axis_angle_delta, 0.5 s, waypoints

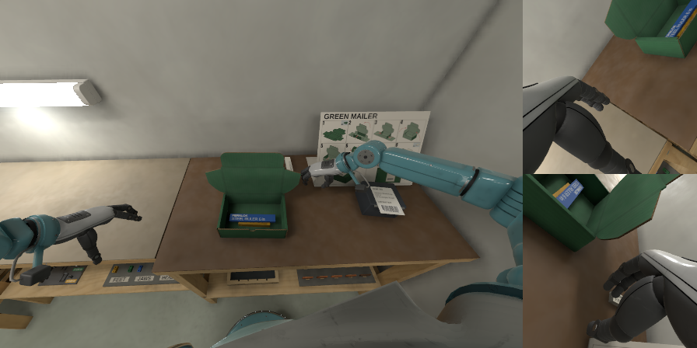R 480 -331 84, 17 -9 -98, 56 83 2, 49, tips 15 15 125, 21 79 126, 4 79 126. L 414 281 147, 0 0 -100, -82 57 0, 96, tips 15 13 123, 21 -106 124, 4 -106 125. Base. Head -16 47. Camera 130 -22 586, 66 -19 -73, -27 -96 0

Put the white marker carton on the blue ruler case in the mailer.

right position: 12.8 3.6 -1.4; rotation: -0.10 -0.06 0.99 20.7; gripper: 4.9; thumb: 0.0 0.0 0.0; index: 0.0 0.0 0.0; middle: 0.0 0.0 0.0
left position: 0.0 0.0 0.0; thumb: 0.0 0.0 0.0; index: 0.0 0.0 0.0; middle: 0.0 0.0 0.0
base: 0.0 0.0 0.0
head: 0.1 0.0
